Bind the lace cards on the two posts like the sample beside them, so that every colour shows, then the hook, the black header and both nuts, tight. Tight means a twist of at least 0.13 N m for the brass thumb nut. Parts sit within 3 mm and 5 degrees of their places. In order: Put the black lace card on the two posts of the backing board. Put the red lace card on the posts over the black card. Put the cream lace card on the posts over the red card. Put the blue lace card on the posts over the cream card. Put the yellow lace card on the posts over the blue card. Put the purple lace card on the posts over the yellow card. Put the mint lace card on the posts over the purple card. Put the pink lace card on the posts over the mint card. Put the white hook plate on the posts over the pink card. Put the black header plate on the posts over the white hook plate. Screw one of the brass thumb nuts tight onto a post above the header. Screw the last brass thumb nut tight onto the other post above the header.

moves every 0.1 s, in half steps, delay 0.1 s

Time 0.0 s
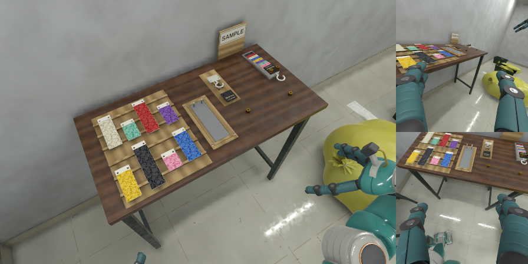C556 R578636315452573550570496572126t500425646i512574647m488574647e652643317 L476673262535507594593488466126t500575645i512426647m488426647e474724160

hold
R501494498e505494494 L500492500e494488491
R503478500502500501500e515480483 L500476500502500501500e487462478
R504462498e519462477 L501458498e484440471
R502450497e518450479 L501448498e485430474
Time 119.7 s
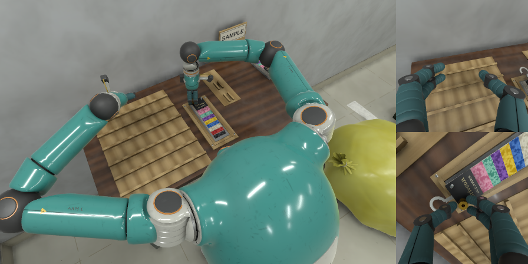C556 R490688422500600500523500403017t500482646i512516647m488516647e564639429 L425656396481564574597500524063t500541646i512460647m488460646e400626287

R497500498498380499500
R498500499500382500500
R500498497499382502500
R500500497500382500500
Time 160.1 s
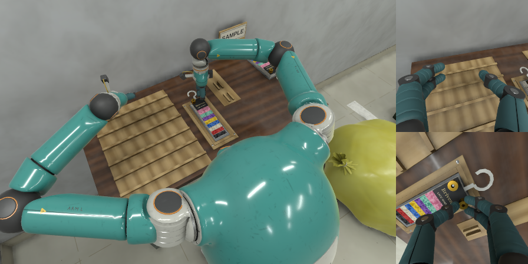C556 R499688426500600500512500599007t500487645i512512646m488512646e573640430 L425656396481564574597500524063t500541646i512460647m488460646e400626287

R498500499500620500500
R498500499500620500500
R497500500500618500500
R497500500500618500500
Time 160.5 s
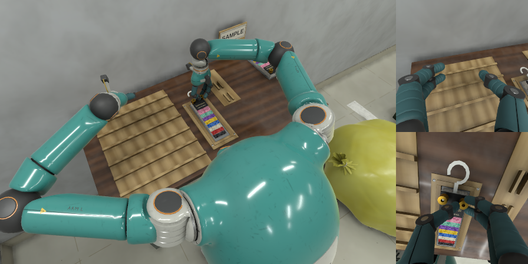C556 R498688426500600500585500553007t500487645i512512646m488512646e572640430 L425656396481564574597500524063t500541646i512460647m488460646e400626287

R499500502501620498500
R499500502501620498500
R499500502500618500500e500492500
R499500502502618501500
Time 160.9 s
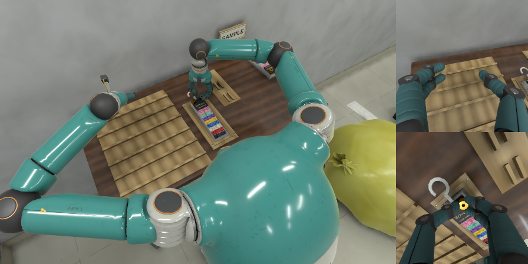C556 R498688426500600500594500467007t500487645i512512646m488512646e572640430 L425656396481564574597500524063t500541646i512460647m488460646e400626287

R499500502502620501500
R500500500500620500500
R502500501500618500500
R502500501500618500500
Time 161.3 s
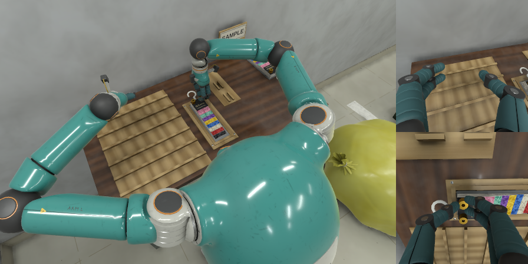C556 R498688427500600500534500406007t500487645i512512646m488511646e572640430 L425656396481564574597500524063t500541646i512460647m488460646e400626287

R502500501500620500500
R502500501500620500500
R502500501501620498500
R502500501501612498500
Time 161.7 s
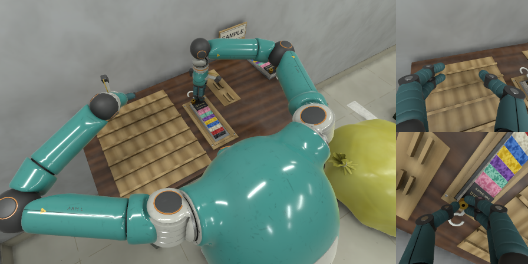C556 R499688427500600500448500415007t500487645i512512646m488511646e573640430 L425656396481564574597500524063t500541646i512460647m488460646e400626287

R500500500500570500500
hold
R500500500500504500500
hold
